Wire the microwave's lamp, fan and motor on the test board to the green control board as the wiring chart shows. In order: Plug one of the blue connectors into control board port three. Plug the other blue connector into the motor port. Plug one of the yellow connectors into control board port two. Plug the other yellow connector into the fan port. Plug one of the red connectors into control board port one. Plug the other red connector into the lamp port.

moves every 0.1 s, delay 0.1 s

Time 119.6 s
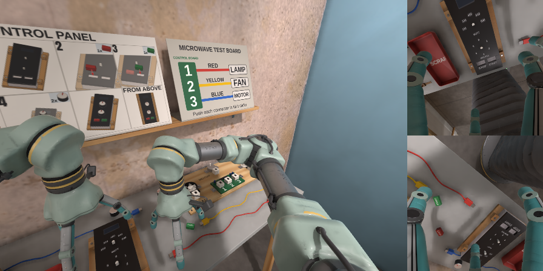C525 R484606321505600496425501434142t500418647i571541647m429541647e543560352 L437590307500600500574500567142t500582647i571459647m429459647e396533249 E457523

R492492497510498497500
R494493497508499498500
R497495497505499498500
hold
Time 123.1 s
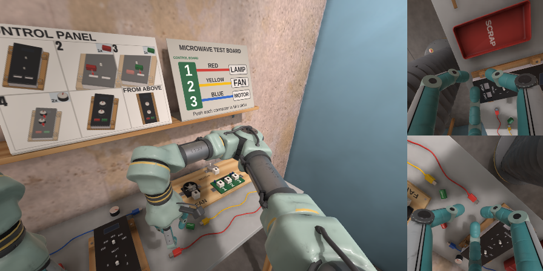C525 R481607320510599509427514433029t500472645i517510644m483510644e533553352 L422600282495600496424499565032t500528646i519489645m481489645e379547232 E457523

R500501498500500500500i508505503m492505503 L487507474502465503500
R501502498 L486507473501465503500
R501502499 L486508472501466503500
R501502499 L486508472501466503500e490517479
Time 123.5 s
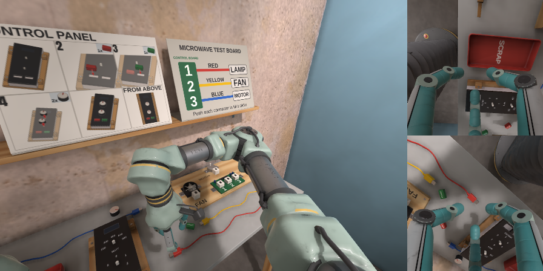C525 R481607320510599510427514433041t500471646i525514647m475514647e533554352 L418603274494600496405495532043t500530647i525485646m475485647e375551226 E457523

R500502499 L486508472501465504500
R500502499 L486508472501465504500
R500502499 L486508472501465504500
R500502499 L486508472502465504500
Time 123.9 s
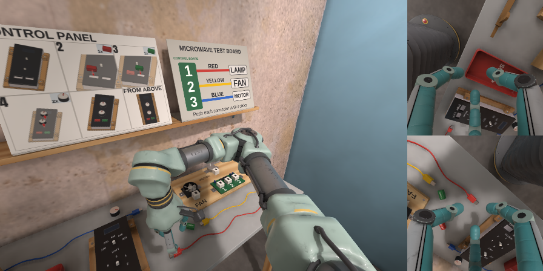C525 R481609320510599509427514433042t500470646i525515647m475515647e533555352 L413606266492599494401491495043t500530647i525485646m474485647e372556219 E457523

L486508473502465504500
R501502499 L486508473502466503500
R501502499 L487508474501467503500
R501502499 L487507475501469503500
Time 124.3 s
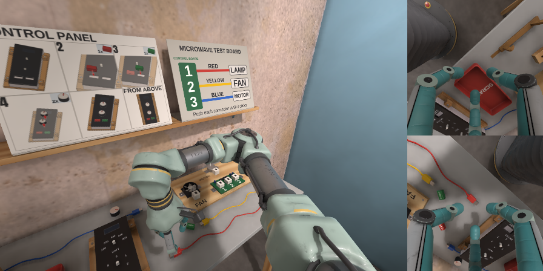C525 R481610320510599509427514433042t500470646i525515647m475515647e533556352 L409608259490599493408488462043t500530647i525485646m474485647e369560211 E457523

R500501499 L490505480501474503500
L493503485501481502500
L496502491500489501500
L499500495
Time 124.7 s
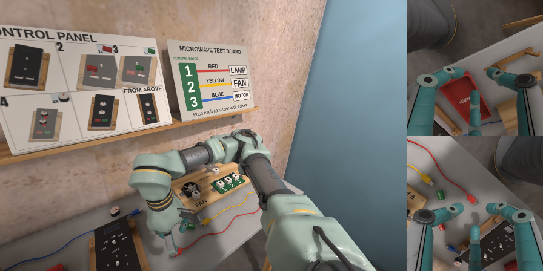C525 R481611320510599509427514433042t500470646i525515647m475515647e533556352 L405611252490599491425487435043t500530647i525485646m474485647e368564204 E457523

R501499499
hold
L501499499
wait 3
R501499500 L501498498
hold
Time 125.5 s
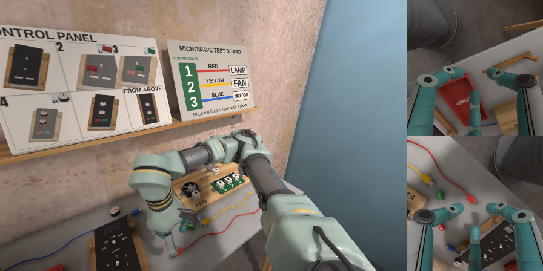C525 R481611320510599509427514433042t500470646i525515647m475515647e533556352 L405611251490599491427486433043t500530647i525485646m474485647e368564203 E457523

hold
hold
R501499499
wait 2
B503496495
B510486481
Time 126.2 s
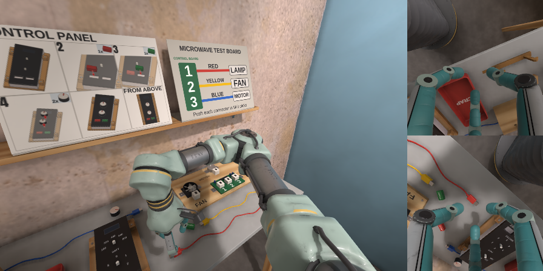C525 R481611320510599509427514433042t500470646i525515647m475515647e533556352 L405611251490599491427486433043t500530647i525485646m474485647e368564202 E457523

B518474463
B523466452
B522467453
B517476466
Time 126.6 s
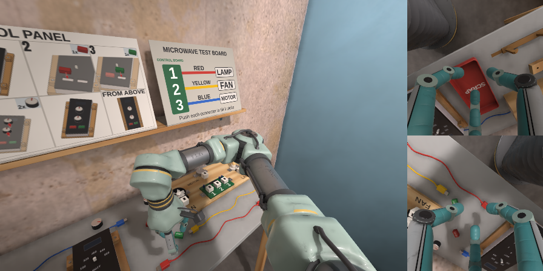C524 R481610322510599510427515433042t500470646i525515647m475515647e538557357 L405611252490599491427487433043t500530647i525485646m474485647e369564211 E457523

hold
hold
hold
hold
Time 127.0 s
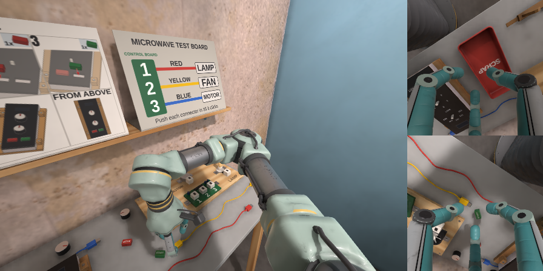C525 R480611318510599509427513433042t500470646i525515647m475515647e531556349 L405610249490599490427486433043t500530647i525485646m474485647e366564198 E457523

hold
hold
hold
hold
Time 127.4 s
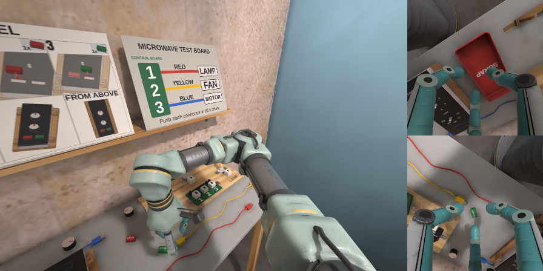C525 R481611321510599510427514433042t500470646i525515647m475515647e534557353 L405611251490599491427487433043t500530647i525485646m474485647e368564204 E457523

hold
hold
hold
hold
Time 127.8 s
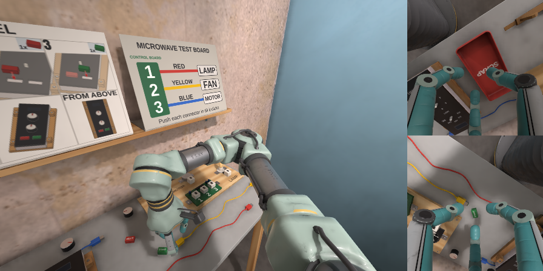C525 R481611320510599510427514433042t500470646i525515647m475515647e534556352 L405611251490599491427486433043t500530647i525485646m474485647e368564203 E457523

hold
hold
E512508
E538527
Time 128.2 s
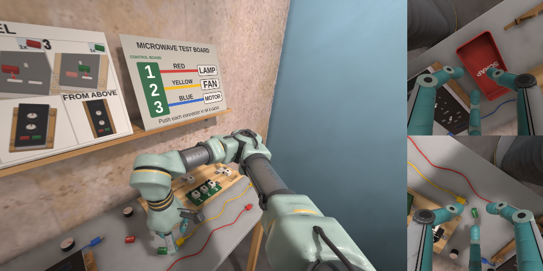C525 R481611320510599509427514433042t500470646i525515647m475515647e533556352 L405611251490599491427486433043t500530647i525485646m474485647e368564202 E457523

E572552
E604575
E622588
E624589
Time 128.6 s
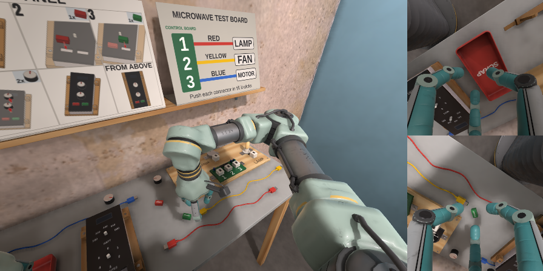C534 R504606323512599507414514452042t500470646i525515647m475515647e562552342 L414606273488599493414486452043t500530647i525485646m474485647e367559234 E470533

E606576
E573553
hold
hold
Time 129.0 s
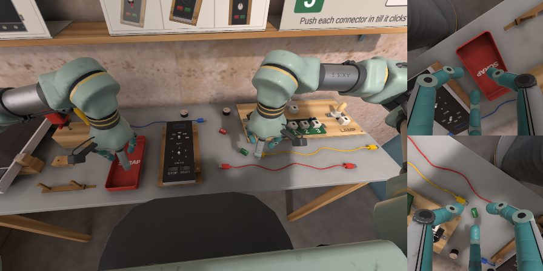C553 R548598315514599501401514495042t500470646i525515647m475515647e609543306 L446598310486599499401486495043t500530647i525485646m474485647e386551297 E497552

hold
hold
hold
hold
R493500504500498498500
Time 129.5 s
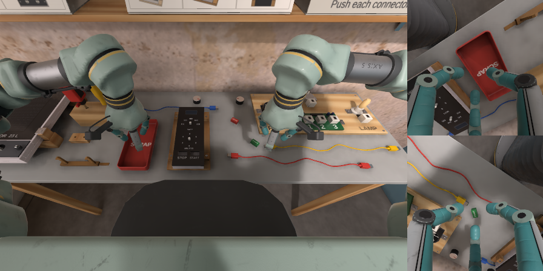C556 R553597313514599500401514501042t500470646i525515647m475515647e614542300 L450597314486599500401486501043t500530647i525485646m474485647e390550304 E500554

R485501510501496497500
R471504522501492494500
R459506532502489491500
R448508540503486488500
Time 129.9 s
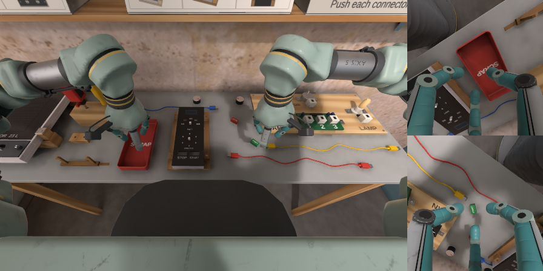C556 R548598317517598501402517496042t500470646i525515647m475515647e609541304 L450597314486599500401486501043t500530647i525485646m474485647e390550304 E500554

R442509544503485487500
R440510546503484486500
R440510546503483487500
R443510547504484487500
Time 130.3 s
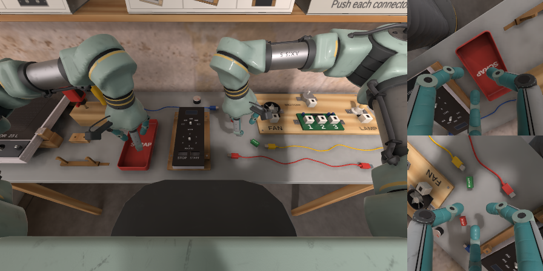C556 R531601331531595507407531481042t500470646i525515647m475515647e586537316 L451597314486599500401486501043t500530647i525485646m474485647e390550304 E500554

R448512548504485488500
R459514552503488491500
R472517555502491494500
R485521556
